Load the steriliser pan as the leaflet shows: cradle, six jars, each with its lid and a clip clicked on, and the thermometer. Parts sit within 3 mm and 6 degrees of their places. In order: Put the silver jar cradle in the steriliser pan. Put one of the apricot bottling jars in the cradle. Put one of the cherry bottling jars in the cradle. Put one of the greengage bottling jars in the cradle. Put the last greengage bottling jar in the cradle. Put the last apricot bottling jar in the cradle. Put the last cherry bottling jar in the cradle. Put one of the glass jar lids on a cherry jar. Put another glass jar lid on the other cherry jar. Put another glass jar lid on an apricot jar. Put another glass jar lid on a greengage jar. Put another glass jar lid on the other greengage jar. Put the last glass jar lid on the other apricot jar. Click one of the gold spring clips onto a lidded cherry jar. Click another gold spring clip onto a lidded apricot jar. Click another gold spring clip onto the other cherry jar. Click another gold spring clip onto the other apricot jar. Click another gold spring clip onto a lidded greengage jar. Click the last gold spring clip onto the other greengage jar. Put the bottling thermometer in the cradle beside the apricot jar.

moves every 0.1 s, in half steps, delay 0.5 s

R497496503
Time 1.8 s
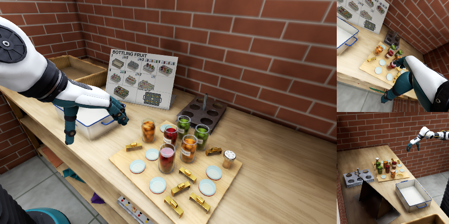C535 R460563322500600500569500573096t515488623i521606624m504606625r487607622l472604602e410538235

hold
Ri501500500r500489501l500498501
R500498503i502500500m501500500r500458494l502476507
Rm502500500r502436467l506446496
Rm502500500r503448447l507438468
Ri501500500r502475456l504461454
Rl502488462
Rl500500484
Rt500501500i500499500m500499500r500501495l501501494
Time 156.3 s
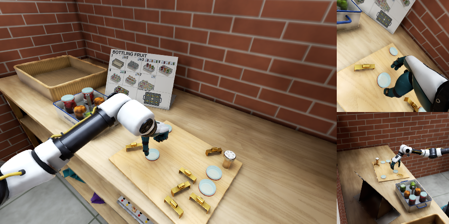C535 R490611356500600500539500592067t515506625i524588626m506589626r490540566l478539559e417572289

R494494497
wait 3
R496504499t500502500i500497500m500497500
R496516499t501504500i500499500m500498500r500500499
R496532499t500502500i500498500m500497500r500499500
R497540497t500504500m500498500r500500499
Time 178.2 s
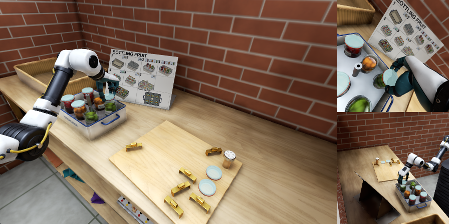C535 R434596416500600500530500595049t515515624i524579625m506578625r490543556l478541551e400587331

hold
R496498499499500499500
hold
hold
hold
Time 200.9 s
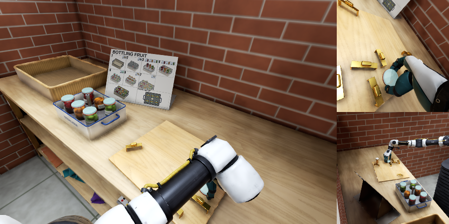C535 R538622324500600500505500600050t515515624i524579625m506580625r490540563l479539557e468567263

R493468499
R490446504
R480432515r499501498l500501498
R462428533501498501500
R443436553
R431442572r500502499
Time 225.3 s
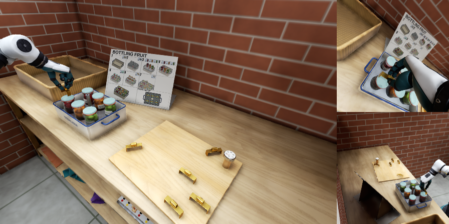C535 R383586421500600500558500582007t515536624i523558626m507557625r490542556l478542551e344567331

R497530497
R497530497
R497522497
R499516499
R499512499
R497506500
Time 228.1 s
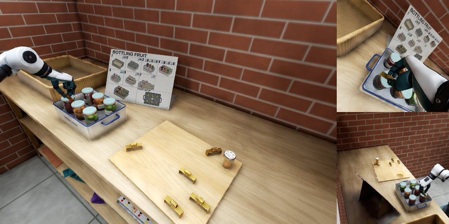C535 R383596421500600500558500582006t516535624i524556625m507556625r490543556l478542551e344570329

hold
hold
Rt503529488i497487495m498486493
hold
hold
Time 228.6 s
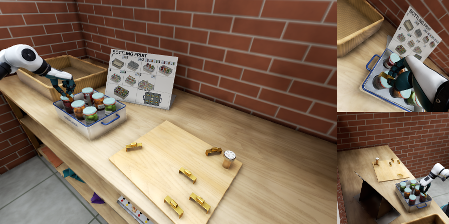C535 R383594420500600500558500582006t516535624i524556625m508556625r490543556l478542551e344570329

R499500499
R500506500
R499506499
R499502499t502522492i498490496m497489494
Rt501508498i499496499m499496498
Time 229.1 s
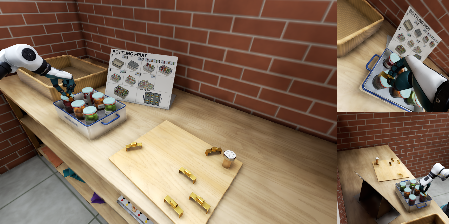C535 R383594421500600500558500582006t516535624i523557625m508556625r490543556l478542551e344570329

Rt500499500i500501500m501501500
Rt500497500i500503500m501503500
Rt500495500i500505500m501505500
Ri500506500m500507500r500498503l500498504
Rt499498499i500503500m499505500r500497504l500499503
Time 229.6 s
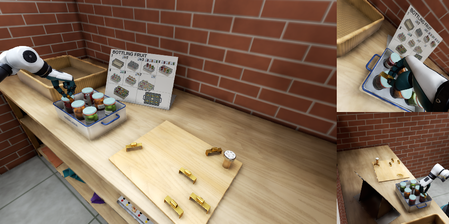C535 R383596421500600500558500582007t516535625i523557625m507556625r490543556l478542551e344570328

Rm498502500r500498506l501498506
Rl500500503
Rr500500503l500500503
Rr500500502l500500502
Rr500500502
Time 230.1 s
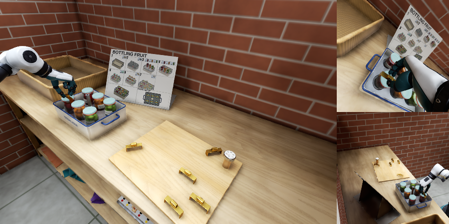C535 R383596421500600500558500582018t516530625i523563625m509563625r490542558l478541553e344570329

Rr500500502
Rr500500502l500500501
R499490499t500499500i501502500m500501500
R500480497
R510468493t500496500i500504500m500504500l501499501
R528460485i500503500
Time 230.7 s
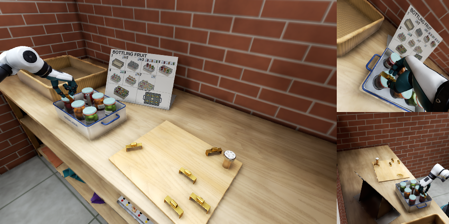C535 R383596421500600500558500582018t515530624i523563625m507564625r490540565l478540558e344570329

R553462474500502500500
R580472463500504500500
R597486451
R605492446500504500500
R604496441
R602500440
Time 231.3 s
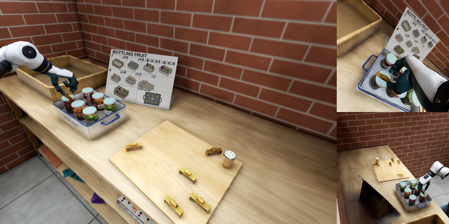C535 R389589418500600500558500581026t515526624i524567625m507568625r490540566l479539560e348570329

R599502437499502499500
R598504436499504499500
R596504435500504500500
R596504432501504499500
R595504430501504499500
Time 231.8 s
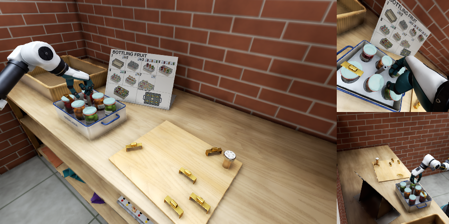C535 R414588405500600500560500580026t515526624i524567625m507568625r490540566l479539560e367573321

R593506429500504500500
R593504426
R589504425500504500500
R586504419
R586504419500504500500
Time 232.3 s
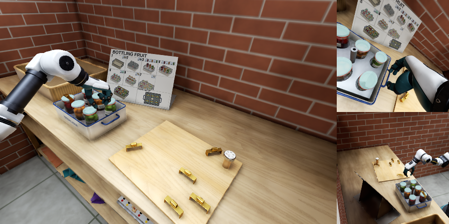C535 R438590389500600500562500578027t515526624i524567625m507568625r490540566l479539560e386574307

R585504418
R583504416501504499500
R580504414501504499500
R578504411
R576504409500504500500
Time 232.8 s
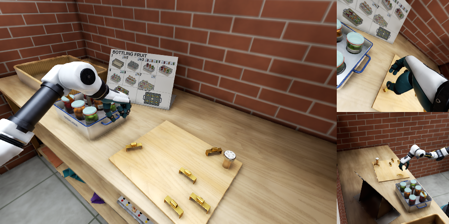C535 R461592370500600500565500576027t515526624i524567625m507568625r490540566l479539560e403570288

R575504408
R573504407500504500500
R572504405
R569504403500504500500
R565504401
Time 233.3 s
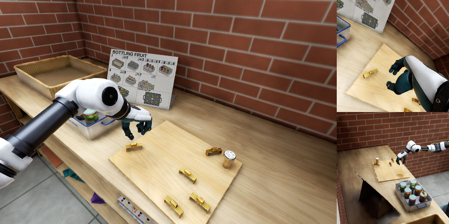C535 R481595349500600500567500575027t515526624i524567625m507568625r490540566l479539560e414559269

R560504400500504500500
R559504401
R552506411499504499500
R542510424
R527516446
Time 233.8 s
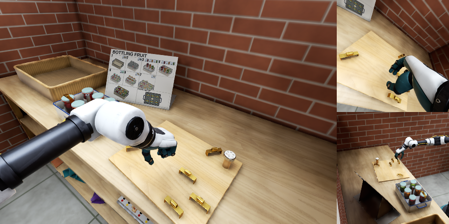C535 R499597326500600500569500573027t515526624i524567625m507568625r490540566l479539560e420545256

R514522469
R501520487
R494512497
hold
hold
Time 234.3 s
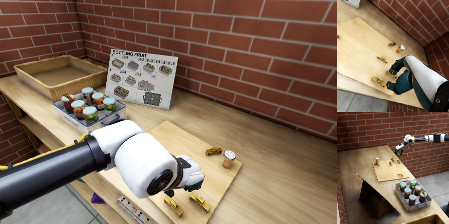C535 R512600305500600500570500571027t515526624i524567625m507568625r490540566l479539560e422542257

hold
R493496499
hold
hold
hold
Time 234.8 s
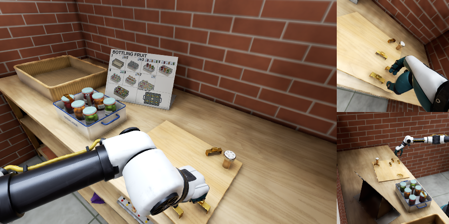C535 R513603304500600500570500571027t515526624i524567625m507568625r490540566l479539560e421544261

hold
R487496504i500499500m500499500
R482500510t501506499i499497499m500497499r500500499l500500499
R476512516501500499500t500501500i500499500m500499500r500500501l501500500
R475524517t501506499i500497499m500497499r500500499l500500499
R480538512t500501501i500498501m500498501r500500501l500500501
R489544506t500502500i500499500m500498500r500500499l499500500
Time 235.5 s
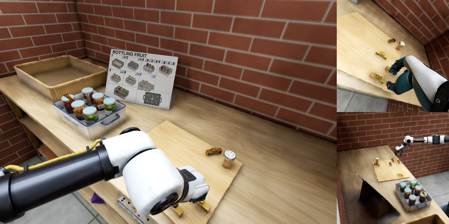C535 R514604304500600500570500571027t515526624i524567625m507568625r490540566l479539560e421544261

R494542500t499499501i500500501m500499501r500500501l500500501
R494530500t500504499i500497499m500497499r500500499l500500499
R493518499t500498500i500501500m499500500r500500501l501500500
R492510500t500499500i501500500m500501500
R493504499i500501501
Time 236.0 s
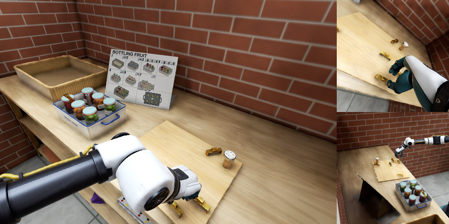C535 R510610307500600500570500571019t516531624i524564625m507564625r490540566l479539559e420548261

hold
hold
Rt500504500i500494499m500495500
Ri500493499
Ri500494500m500495500
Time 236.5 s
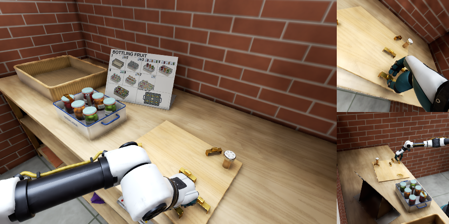C535 R510617308500600500570500571019t515530624i524564625m506564625r490540566l479539559e419551267

Rt500503500i500496500m500495500
Rt500498500i500501500m500495500
Rm500495500
Rt500506499i499496499m499498499r500500499
Rt501514496i499492498m499497497r500500497l500500498
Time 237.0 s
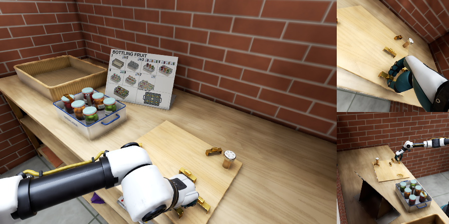C535 R510617308500600500570500571011t515533624i524559625m507560625r490540566l479539559e419551267

Rt502520494i498490497m499495496l500500497
Rt502517494r500500497
Ri498491497m500493497r500500497l501500497
Rr500500497
Rr500500497l501501498
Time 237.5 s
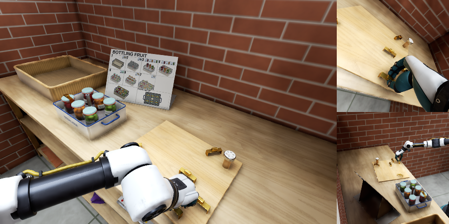C535 R510617308500600500570500571009t515532624i524557625m506556626r490540566l479539559e419551267

Rr500500497l500500498
hold
R493492499t501515495r500501497l500500498
R492482500
R487470504
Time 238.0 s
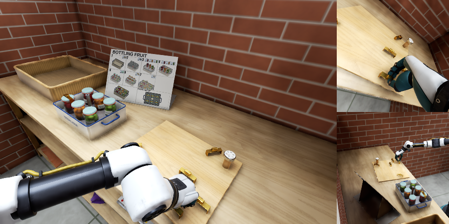C535 R510617308500600500570500571007t515535624i523557626m506557625r491540561l479539555e419551267

R475454520r499501499l500501499
R460442539
R443434559500498500500
R433430572t502515495r500501499l500501499
R431428578501496501500
R432432576
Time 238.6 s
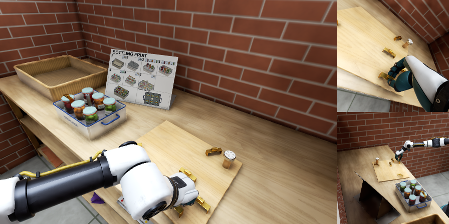C535 R510614309500600500570500571007t515535624i523556626m506557625r491541557l479540552e419550261

R438440570501496501500
R439452566
R433466569500496500500
R424480576
R417486584500496500500
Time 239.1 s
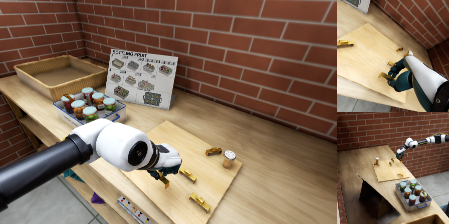C535 R496599325501600500569500573007t515535624i523556626m506557625r490542556l478541551e421541251

R414488586500496500500
R411488587500496500500
R410490585500496500500
R408488581500496500500
R408488581500496500500
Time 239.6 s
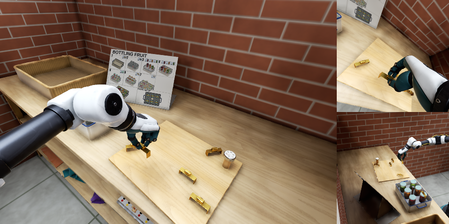C535 R480591343500600500567500574007t515535624i523556626m506557625r490542556l478541551e418552259

R408488578500496500500
R407490577500496500500
R407490574500496500500
R404488574500496500500
R404490571500496500500
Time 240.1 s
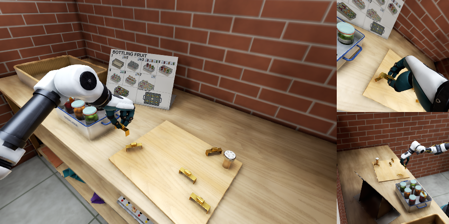C535 R459589364500600500565499576007t515535624i523556626m506557625r490542556l478541551e405569281

R401492571500494500500
R399494567t503515495i498490496r500501500
R399494564500496500500
R401494563500496500500
R408494558
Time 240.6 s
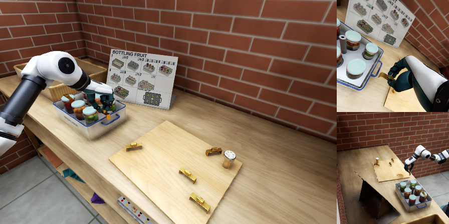C535 R437587383500600500562500578007t515535624i523556626m506557625r490542556l478541551e386576304

R420494548500498500500
R437494537500498500500
R457496525
R473496516
R486496506
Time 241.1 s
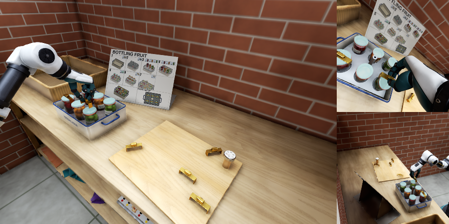C535 R415586399500600500559500581007t515534624i523556625m506557625r490543556l478541551e369576317

R494496500
hold
hold
R499504499
R499514499
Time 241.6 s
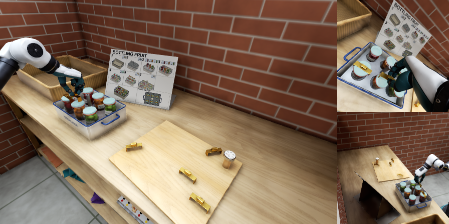C535 R401586408500600500558500581007t515534624i523556625m506557625r490543556l478541551e357573324

R499526499
R500534500
R501530499
R500524497
R497516497
R497512500
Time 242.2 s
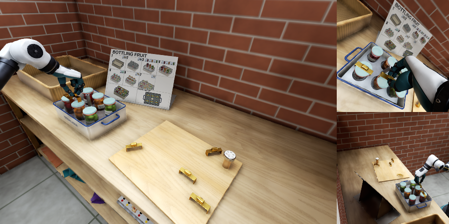C535 R401588408500600500558500581007t515534624i523556625m506557625r490543556l478541551e356574323

R497506500
hold
hold
R499508499t503523491i498487495m499491496
R499516499t504526489i497485494m499489495
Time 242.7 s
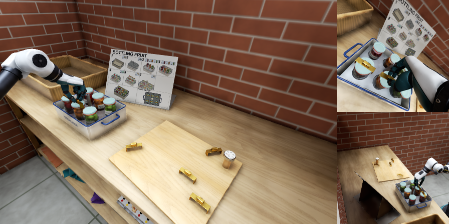C535 R401595408500600500558500581007t515534624i523556625m506557625r490543556l478541551e356577321

R497524497t504527489
R497530497
R497532497
R497534497t504527489i498486494m499488494
hold
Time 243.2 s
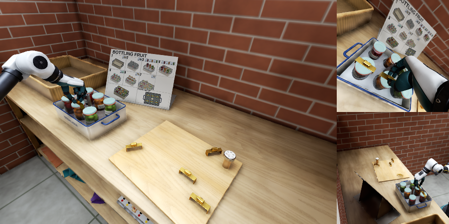C535 R401596408500600501558499581006t515534624i524555625m506556625r490543556l478541551e356577321

R497530497
R497520497
R497510497
R497502497
R496494499
R496486499
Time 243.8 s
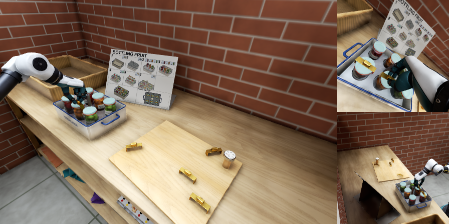C535 R401596408501600502558498581006t514534624i523554625m506555624r490543556l478541551e356577321

R497480497
R497480497
R497482497501500499500
hold
hold
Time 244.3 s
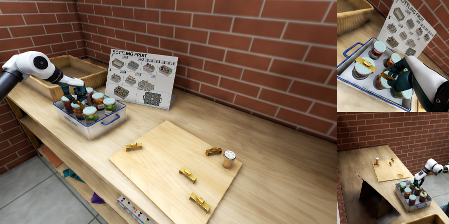C535 R401596408500600500558500581006t515534624i523555625m506555625r490543556l478541551e356577321

hold
R497500500
R499506501
R500506500
R499502499t502521492i498490496m500491495
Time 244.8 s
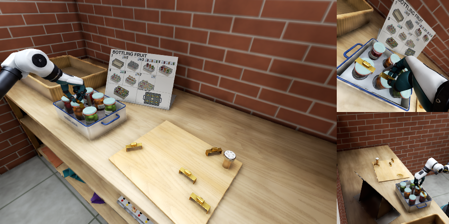C535 R401594408500600500558500581006t515534624i523555625m506555625r490543556l478541551e356576321

Rt501507498i499496499m500497499
Rt500499500i500501500m500501500
Rt500497500i500503500m499503500
Rt500495500i500505500m500505500
Ri500508500m500506500r500500503l500500503
Rt501499500i500506500r500499504l500499503
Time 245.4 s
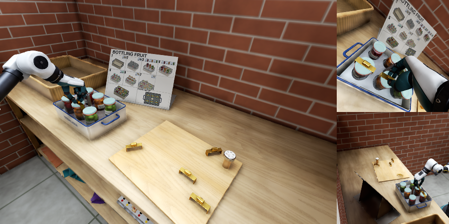C535 R401596409500600500558500581007t515534624i523555625m506555625r490543556l478541551e356577321

Rt501501500r500498507l501498506
Rm501501500r500499504l500499504
Rt500501500r499501503l500500503
Rt500501500r500500502l500500502
Rr500500502
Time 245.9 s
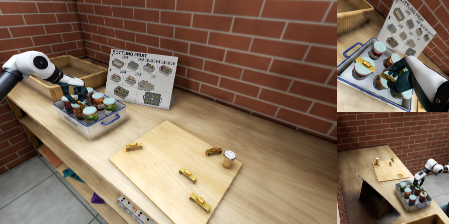C535 R401596409500600500558500581019t514528624i523562625m506562625r490543558l478541552e356577321

hold
Rr500499501l500500501
R499492499t500499500i500501500m500502500r500499501
R500482497
R510470493500496500500t500496500i500503500m500504500r500500501l501499501
R525462483500490500500
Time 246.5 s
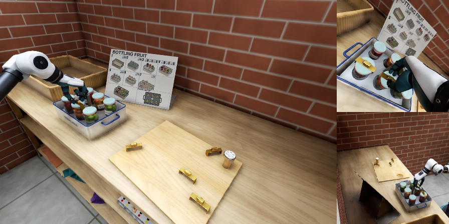C535 R401596409500600500558500581018t515530624i523564625m507563625r490541565l478540558e356577321

R545468471500484500500
R563482461500478500500
R571496458500476500500
R564502462500478500500
R543508472500484500500
R521512484500490500500
